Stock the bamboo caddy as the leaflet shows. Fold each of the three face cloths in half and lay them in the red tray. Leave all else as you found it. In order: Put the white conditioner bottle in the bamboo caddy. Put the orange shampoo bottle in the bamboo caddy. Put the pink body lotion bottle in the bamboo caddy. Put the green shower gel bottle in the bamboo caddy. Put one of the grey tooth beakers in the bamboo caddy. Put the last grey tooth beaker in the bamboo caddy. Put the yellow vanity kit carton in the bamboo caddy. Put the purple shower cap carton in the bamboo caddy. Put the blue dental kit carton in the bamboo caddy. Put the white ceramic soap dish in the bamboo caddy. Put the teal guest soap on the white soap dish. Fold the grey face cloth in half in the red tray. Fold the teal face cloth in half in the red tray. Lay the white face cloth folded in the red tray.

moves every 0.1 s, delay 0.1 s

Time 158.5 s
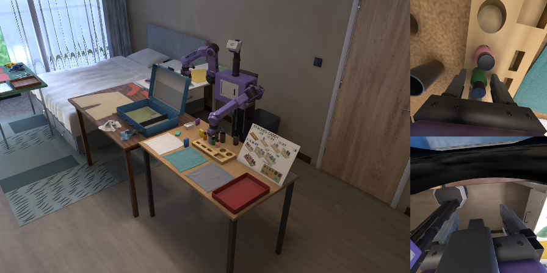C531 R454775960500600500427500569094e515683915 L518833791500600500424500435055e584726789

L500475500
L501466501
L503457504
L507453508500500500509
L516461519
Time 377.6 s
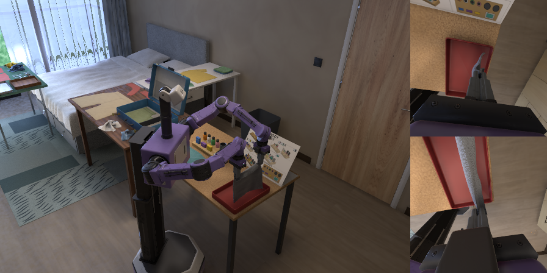C531 R549788625501600499565499424004e498728559 L588786658501600499565498424005e530717719

hold
hold
hold
hold
hold
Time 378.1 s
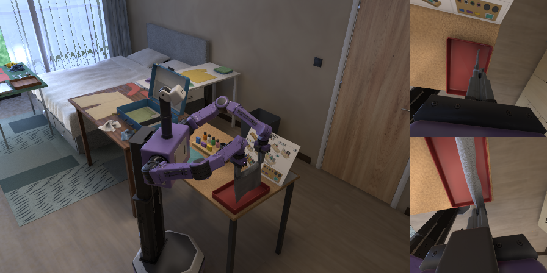C531 R549786624500600500565500424004e497727559 L588784658501600499565499424005e530716718

hold
hold
hold
hold
hold
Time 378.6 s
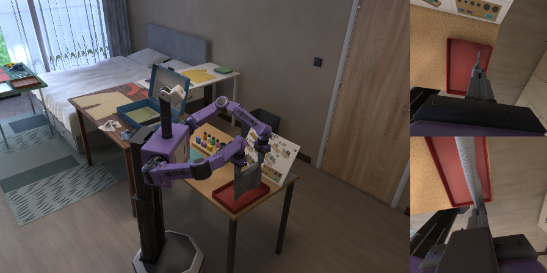C531 R549786624500600500565499424004e497727559 L588784658501600499565499424005e530716718

hold
hold
hold
hold
hold
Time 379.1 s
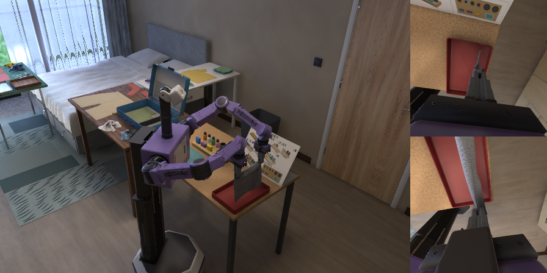C531 R549786624500600500565499424004e497727559 L588785658501600499565499424005e530716718

hold
hold
hold
hold
hold
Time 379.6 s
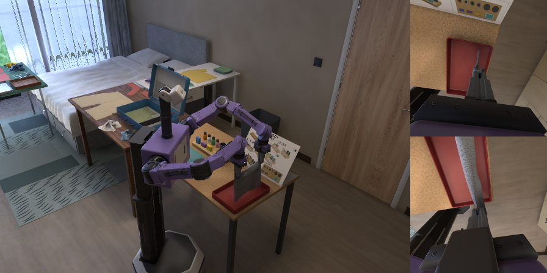C531 R549786624500600500565499424004e497727559 L588784658501600499565499424005e530716718

hold
hold
hold
hold
hold
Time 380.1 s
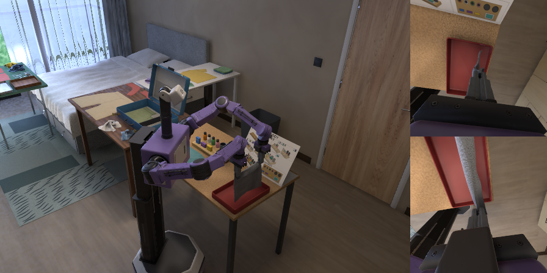C531 R549786624500600500565499424004e497727559 L588785658501600499565499424005e530716718

hold
hold
hold
hold
hold
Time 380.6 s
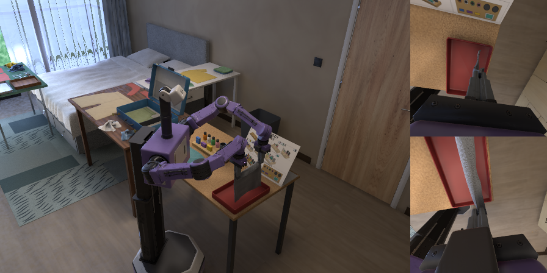C531 R549786624500600500565499424004e497727559 L588784658501600499565499424005e530716718

hold
hold
hold
hold
R500502499 L501502499
R500505499 L501505499
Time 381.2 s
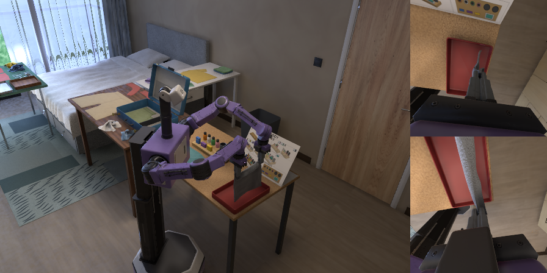C531 R549786624500600500565499424004e497727559 L588784658501600499565499424005e530716718

R500509497 L501509498
R500512497 L501512497501500500500
R499516497 L500515497
R497518498 L498517499501500501500
R494517503e502510497 L495517504
